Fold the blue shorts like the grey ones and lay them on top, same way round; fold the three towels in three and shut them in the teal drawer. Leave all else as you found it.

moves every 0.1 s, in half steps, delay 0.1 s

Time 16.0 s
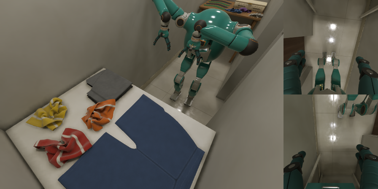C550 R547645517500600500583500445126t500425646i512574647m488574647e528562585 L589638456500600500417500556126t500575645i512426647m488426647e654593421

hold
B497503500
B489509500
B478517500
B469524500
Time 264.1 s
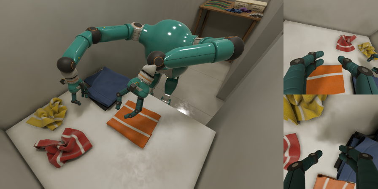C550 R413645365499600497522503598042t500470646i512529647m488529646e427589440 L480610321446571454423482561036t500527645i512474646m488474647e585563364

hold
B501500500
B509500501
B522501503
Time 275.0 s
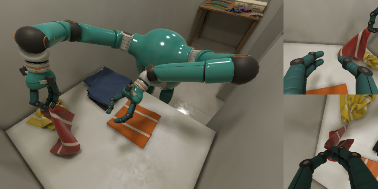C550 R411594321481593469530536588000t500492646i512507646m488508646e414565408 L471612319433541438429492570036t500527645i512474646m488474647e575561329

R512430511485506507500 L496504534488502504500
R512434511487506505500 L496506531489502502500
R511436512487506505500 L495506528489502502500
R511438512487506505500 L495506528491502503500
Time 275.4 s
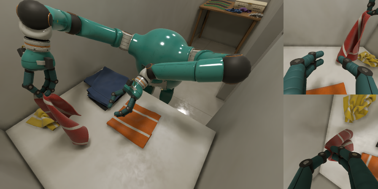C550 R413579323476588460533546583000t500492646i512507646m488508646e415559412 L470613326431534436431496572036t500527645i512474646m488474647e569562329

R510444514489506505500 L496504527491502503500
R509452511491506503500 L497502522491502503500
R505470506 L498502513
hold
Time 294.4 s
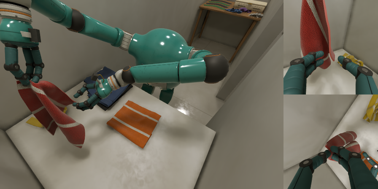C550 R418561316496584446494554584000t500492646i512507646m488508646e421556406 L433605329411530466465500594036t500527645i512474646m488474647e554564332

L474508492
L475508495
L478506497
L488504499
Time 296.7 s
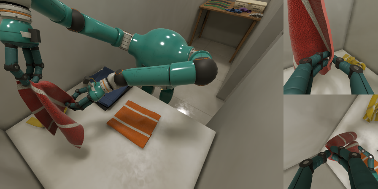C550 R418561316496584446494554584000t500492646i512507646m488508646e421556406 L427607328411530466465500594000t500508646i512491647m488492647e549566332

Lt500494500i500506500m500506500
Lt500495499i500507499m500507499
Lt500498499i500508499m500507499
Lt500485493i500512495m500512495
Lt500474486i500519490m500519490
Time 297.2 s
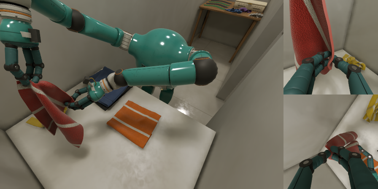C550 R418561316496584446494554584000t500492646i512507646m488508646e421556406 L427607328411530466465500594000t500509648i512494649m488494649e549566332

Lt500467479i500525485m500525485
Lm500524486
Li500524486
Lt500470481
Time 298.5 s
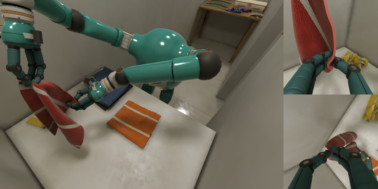C550 R419562316494584446497554584000t500492646i512507646m488508646e420557408 L431606326414536465466510593000t500506646i512495647m488497647e552558336

R505512503500506500500 L529494486487502479500e519474511
R505512503500506500500 L532494485487502479500e519474511
R507512505500508500500 L532492485487502479500e518474512
R507516505500508500500 L530494484486502478500e519478511
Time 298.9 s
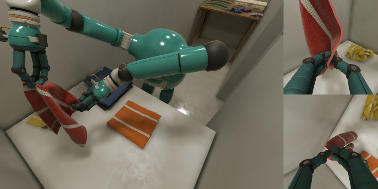C550 R420565317490584447502554584000t500492646i512507646m488508646e418557409 L438605322419545462470523593000t500505646i512495647m488497647e556553338

R507516505500508500500 L532494481484502477500e519482508
R508516503500510500500 L535492480484502477500e518486505
R509518504500510500500 L537492482484502477500m500522487e521490502
R509518504500508500500 L535492480485502475500e518496498
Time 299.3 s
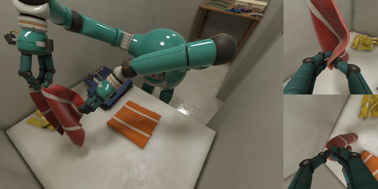C550 R421569318486584447508554584000t500492646i512507646m488508646e417558410 L445603318427553458477538589000t500505646i512495647m488497647e561550339

R508518506500508500500 L536492479485502475500e519500494
R509520504499510497500 L539492475487502477500e523504491
R511522502499510497500 L539492475487504477500e524508490
R513522502500510500500 L540492474490508479500e527514485
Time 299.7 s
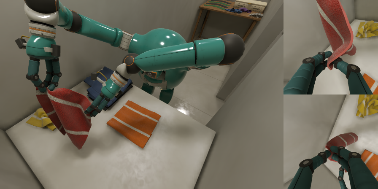C550 R423573319483584448514554583000t500492646i512507646m488508646e415560411 L454602313436561453487551585000t500505646i512495647m488497647e566551337

R516522501499510497500 L540490474495510479500e532516481
R521524497499510497500 L541490472496510481500e530518481
R523526494499510497500 L542490471496510481500
R526526494499510497500 L544492472496510481500
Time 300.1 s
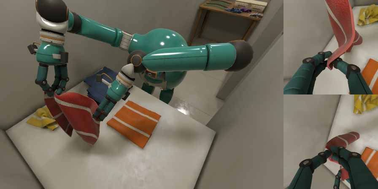C550 R427578319480584450521554582000t500492646i512507646m488508646e415560411 L463600307443569455501555583000t500505646i512495647m488497647e572554334

R529526493499510497500e510496490 L542488473495512479500
R533526491499510497500 L541488472495512482500
R535526488499508497500 L541488472495510482500
R535528488499508497500 L541490472496508481500
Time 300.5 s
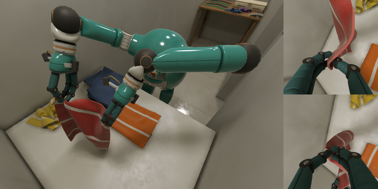C550 R434584317478584451529554579000t500492646i512507646m488508646e417560408 L473598301449575457516557581000t500505646i512495647m488497647e578555333

R535530488499510497500 L541488472495508482500
R535528488499510497500 L540488474497510483500
R536526486499508497500 L540490474497510483500
R536526486501508498500 L539490475497508483500e512494503
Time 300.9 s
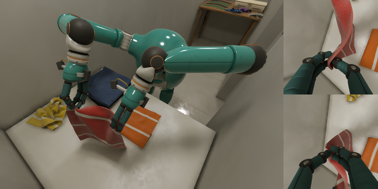C550 R441590314476585452535553577000t500492646i512507646m488508646e421561403 L482595295457580459530556578000t500505646i512495647m488497646e581555333

R535526488500508500500 L536490476496508485500
R532524488498506499500 L533488477497508486500
R528524490499506497500 L532494478499506487500
R517514492 L519496486498502492500
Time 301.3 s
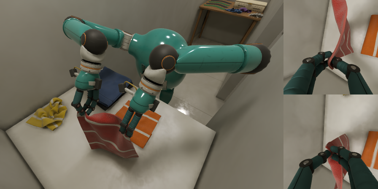C550 R449596312474585454540553575000t500492646i512507646m488508646e424562398 L490593290463584460540553574000t500505646i512495648m488497646e584555333

hold
L499498502
hold
hold
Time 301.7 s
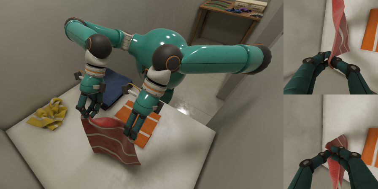C550 R450597311474585454541553574000t500492646i512507646m488508646e425562398 L492593289465584459542553574000t500505646i512495648m488497646e584555333

R502500501
hold
hold
hold
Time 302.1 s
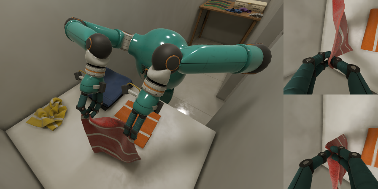C550 R450597311474585454541553574000t500492646i512507646m488508646e425562398 L492593289465584459542553574000t500505646i512495648m488497646e584555333

hold
L500500500500502500500
hold
hold
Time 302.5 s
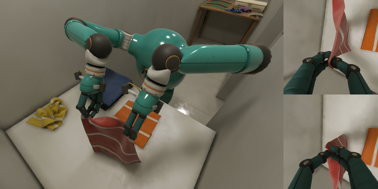C550 R450597311474585454541553574000t500492646i512507646m488508646e425562398 L492593289465584460542553574000t500504646i512495648m488497646e584555333

hold
hold
hold
hold
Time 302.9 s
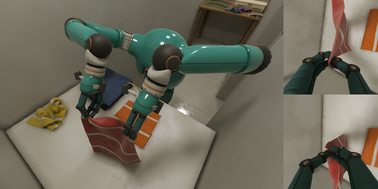C550 R450597311474585454541553574000t500492646i512507646m488508646e425562398 L492593289465584460542553574000t500504646i512495648m488497646e584555333

hold
hold
R497488501 L501490498
R497476501498502499500 L504482498
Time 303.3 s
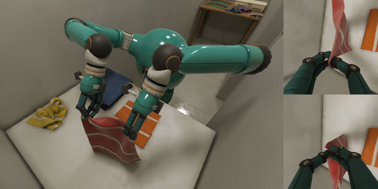C550 R450597311474585454541553574000t500492646i512507646m488508646e425562398 L492593289465585460542553574000t500504646i512495648m488497646e584555333

R496472502 L504478498499500502500
R496476502 L504482498
R497484501 L503490499
L500496500
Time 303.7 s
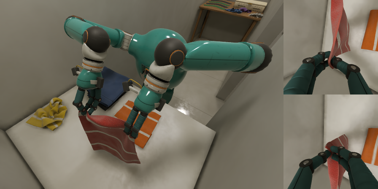C550 R449591312474585454542553574000t500492646i512507646m488508646e426560398 L492588289464584459542554573000t500504646i512495648m488497646e584554334

hold
L500500500
hold
hold
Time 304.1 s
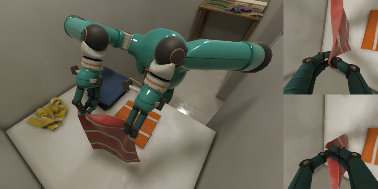C550 R449591311474585454542553574000t500492646i512507646m488508646e426560398 L492588289464584459542553573000t500504646i512495648m488497646e584554334

B497500500
B489501499
B478503498
B468504497
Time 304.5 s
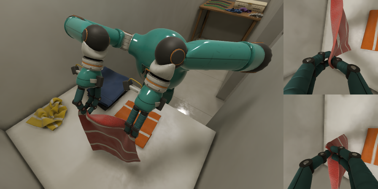C550 R450592314474585454542553574000t500492646i512507646m488508646e428560403 L493589290464584460542553574000t500504646i512495648m488497646e586554338

B458505497
B450506496
B444506495
B439507495
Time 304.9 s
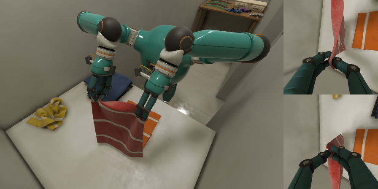C550 R460591332474585454543553573000t500492646i512507646m488508646e439560422 L502588308464584460543553573000t500504646i512495648m488497646e596554355

B437507495
B436508495
B436508495
B437507495
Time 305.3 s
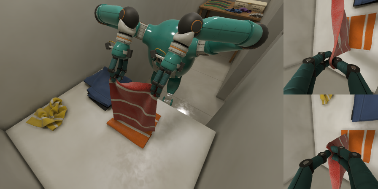C550 R473591357473585454544553573000t500492646i512507646m488508646e454560448 L516588333463584460544553572000t500504646i512495648m488497646e610554379

B441507495
B447506495
B454505496
B463504497
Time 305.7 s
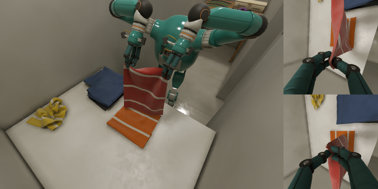C550 R486591380472585455545553572000t500492646i512507646m488508646e467560470 L528588355462584461545554571000t500504646i512495648m488497646e622554398

B472503498
B482502498
hold
hold
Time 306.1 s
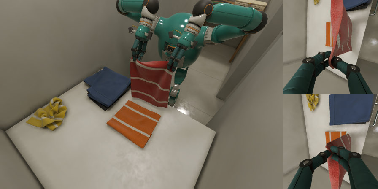C550 R491591390472585455545553571000t500492646i512507646m488508646e472560477 L533588365462584461545554571000t500504646i512495647m488497646e627554405

hold
hold
hold
hold
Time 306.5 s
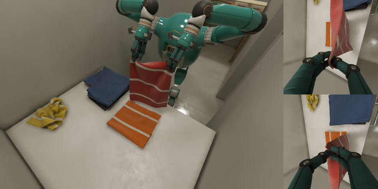C550 R491591389472585455546553572000t500492646i512507646m488508646e472560477 L533588364462584461546553571000t500504646i512495647m488497646e626554405

hold
hold
hold
hold
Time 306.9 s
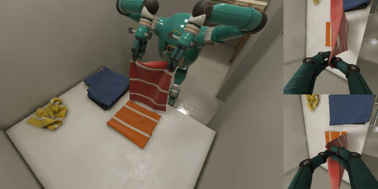C550 R491591389472585455545553572000t500492646i512507646m488508646e472560477 L533588364462584461546553571000t500504646i512495647m488497646e626554405

hold
hold
hold
hold
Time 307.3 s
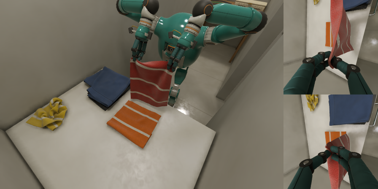C550 R491591389472585455545553572000t500492646i512507646m488508646e472560477 L533588364462584461546553571000t500504646i512495647m488497646e626554405

hold
hold
hold
hold
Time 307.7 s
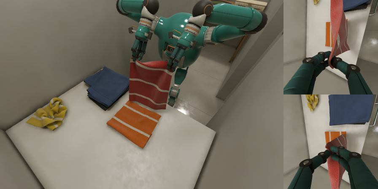C550 R491591389472585455545553572000t500492646i512507646m488508646e472560477 L533588364462584461546553571000t500504646i512495647m488497646e626554405

hold
hold
hold
hold
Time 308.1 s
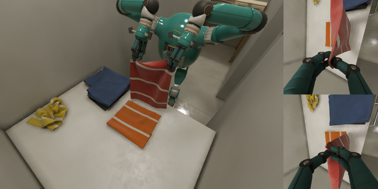C550 R491591389472585455545553572000t500492646i512507646m488508646e472560477 L533588364462584461546553571000t500504646i512495647m488497646e626554405

hold
hold
hold
hold
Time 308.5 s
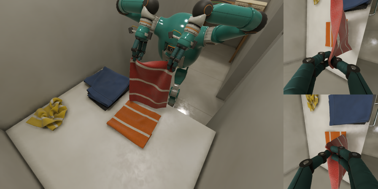C550 R491591389472585455545553572000t500492646i512507646m488508646e472560477 L533588364462584461546553571000t500504646i512495647m488497646e626554405

hold
hold
hold
hold
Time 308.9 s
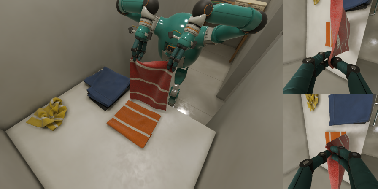C550 R491591389472585455545553572000t500492646i512507646m488508646e472560477 L533588364462584461546553571000t500504646i512495647m488497646e626554405

hold
hold
hold
hold
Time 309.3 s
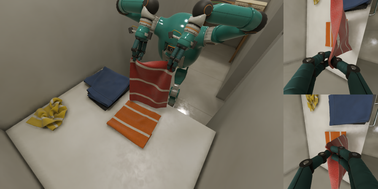C550 R491591389472585455545553572000t500492646i512507646m488508646e472560477 L533588364462584461546553571000t500504646i512495647m488497646e626554405

hold
hold
hold
hold
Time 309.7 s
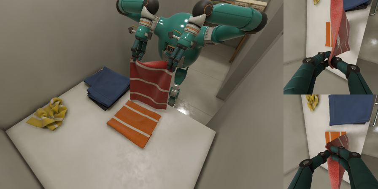C550 R491591389472585455545553572000t500492646i512507646m488508646e472560477 L533588364462584461546553571000t500504646i512495647m488497646e626554405

hold
hold
hold
hold
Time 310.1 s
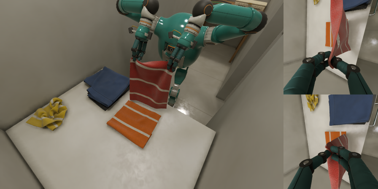C550 R491591389472585455545553572000t500492646i512507646m488508646e472560477 L533588364462584461546553571000t500504646i512495647m488497646e626554405

hold
hold
hold
hold
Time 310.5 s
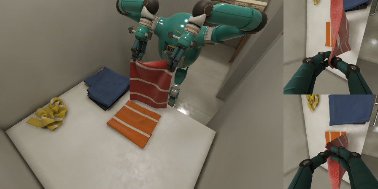C550 R491591389472585455545553572000t500492646i512507646m488508646e472560477 L533588364462584461546553571000t500504646i512495647m488497646e626554405

hold
hold
hold
hold
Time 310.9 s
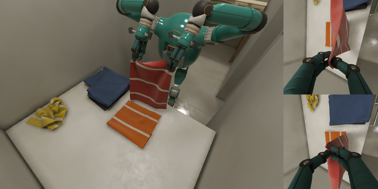C550 R491591389472585455545553572000t500492646i512507646m488508646e472560477 L533588364462584461546553571000t500504646i512495647m488497646e626554405

hold
hold
hold
R506504509 L506504509
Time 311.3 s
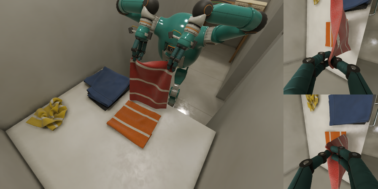C550 R491591389472585455545553572000t500492646i512507646m488508646e472560477 L533588364462584461546553571000t500504646i512495647m488497646e626554405

R512508518501500498500 L513508521501500498500
R514510522 L516512523501498498500
R513516521503500499500 L514514522504498498500
R510522517504500498500 L512520518e511516491
